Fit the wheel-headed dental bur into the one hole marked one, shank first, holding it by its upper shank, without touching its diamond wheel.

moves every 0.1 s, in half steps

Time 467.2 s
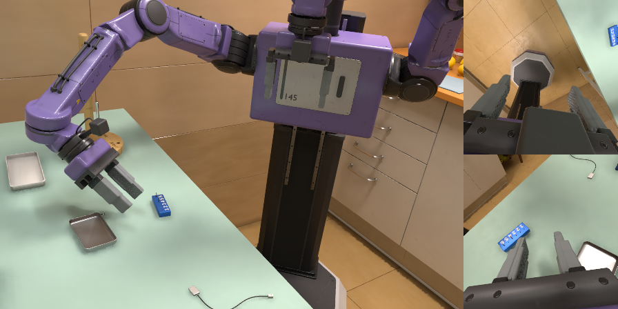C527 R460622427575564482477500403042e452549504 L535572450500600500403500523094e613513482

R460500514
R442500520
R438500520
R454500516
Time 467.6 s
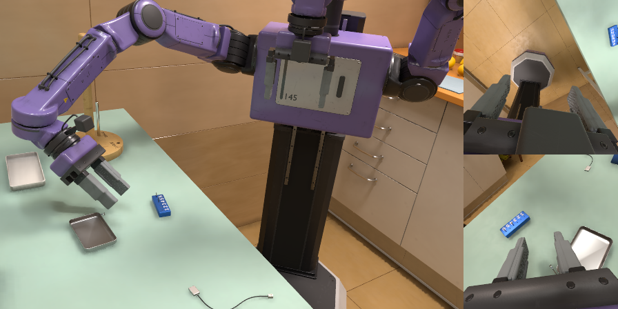C527 R452622430575564482477500403042e450551505 L535572450500600500403500523094e613513482

hold
hold
hold
R500500500
hold
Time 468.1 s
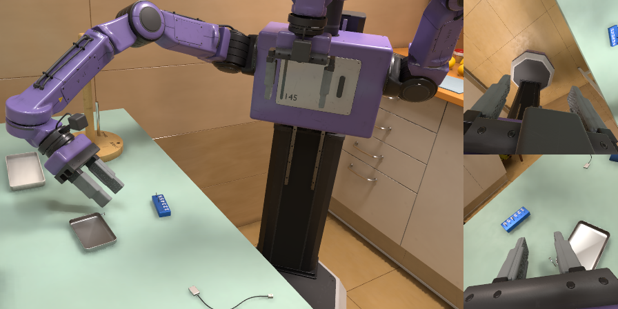C527 R450622430575564482477500403042e449553505 L535572450500600500403500523094e613513482

R500496498500506506480
R500490498498518514500
R498484498498528524500
R496482502496536530500
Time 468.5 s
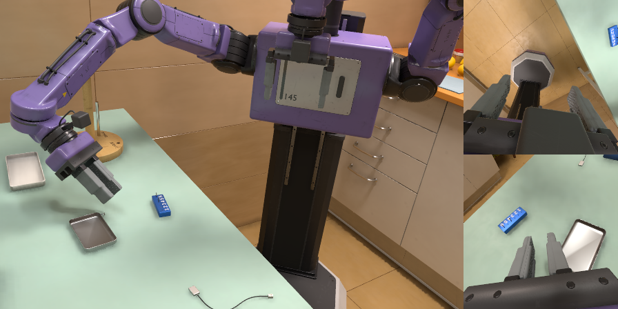C527 R450621430570568477470498405022e450547508 L535572450500600500403500523094e613513482

R494486502496540530500
R492490502494542530500
R492496500492544528500
R492498500492544526500
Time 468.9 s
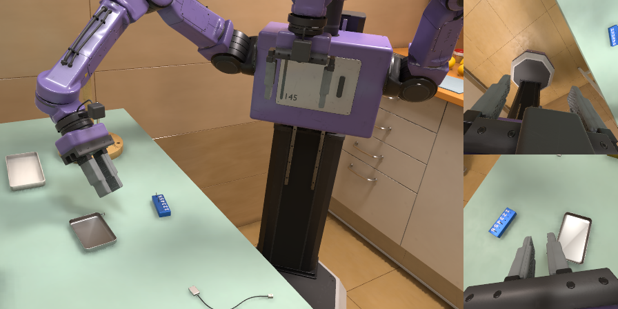C527 R449619430551577461451489414022e454533515 L535572450500600500403500523094e613513482

R490498502492544524500
R490500502490546522500
R490500502488546518500
R490500500488546516500
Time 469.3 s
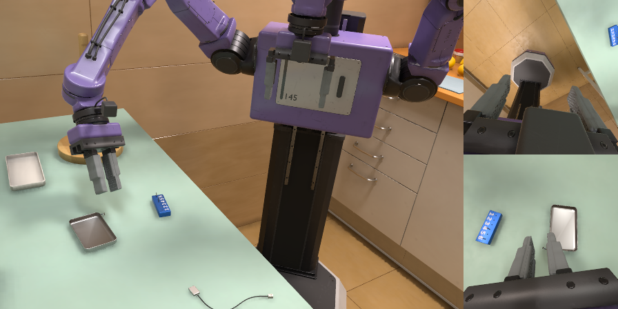C527 R447619430530579446433477429022e459525520 L535572450500600500403500523094e613513482

R488500500486546514500
R488500500486548514500
R488500500484548512500
R488500500484548510500
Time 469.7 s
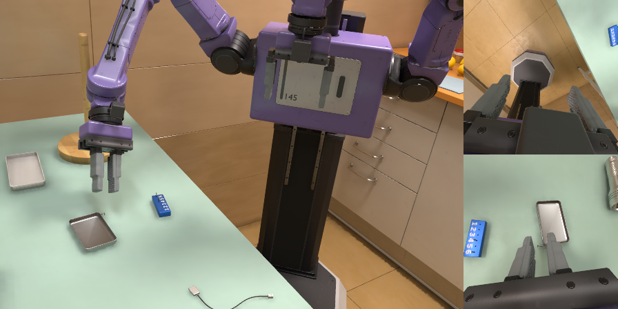C527 R446619430509576435420467451022e459522525 L535572450500600500403500523094e613513482

R486500500482548508500
R486502500482548506500
R484502500480548502500
R484500500480548500500
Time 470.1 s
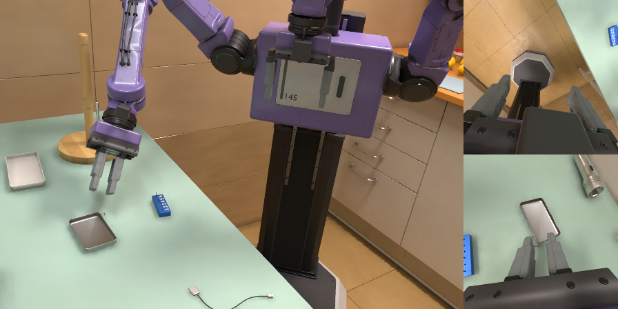C527 R444620430489569429411461476022e451527532 L535572450500600500403500523094e613513482

R482498500478546498500
R482498500478546498500
R482500500476546496500
R482500498476546494500
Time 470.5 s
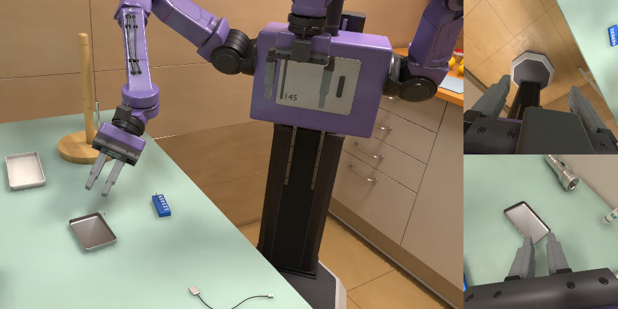C527 R441620429471561426408461504022e443536536 L535572450500600500403500523094e613513482

R482502498476546492500
R482500498478546490500
R482500500478546488500
R482500500480546486500
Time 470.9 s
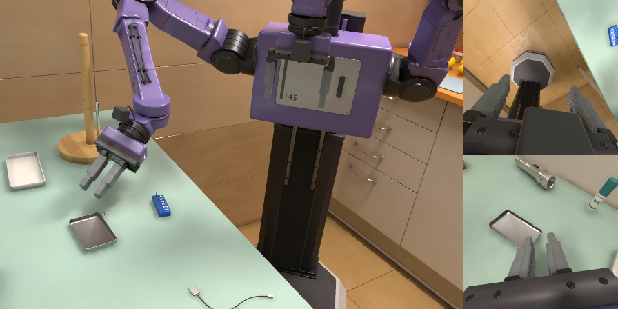C527 R438620429456554429411468531022e440542533 L535572450500600500403500523094e613513482

R482502498480546484500
R482502498482544482500
R484502498484544482500
R484502500486544482500
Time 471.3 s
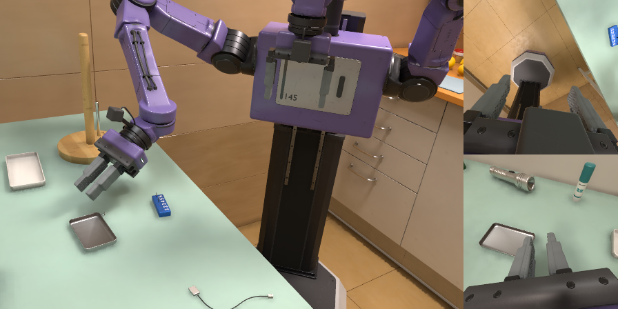C527 R435620429444552436419480555022e441544528 L535572450500600500403500523094e613513482

R486500500488546480500
R486502500490546480500
R486502500492548480500
R488502498494546482500
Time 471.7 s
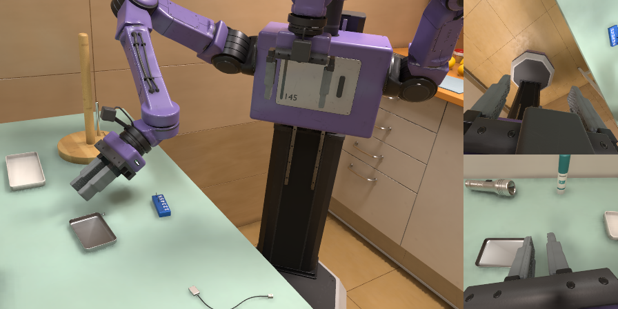C527 R432620429434555448434492575022e443544522 L535572450500600500403500523094e613513482

R490502498496548482500
R492504498498548482500
R492510500500548482500
R492518500502548484500
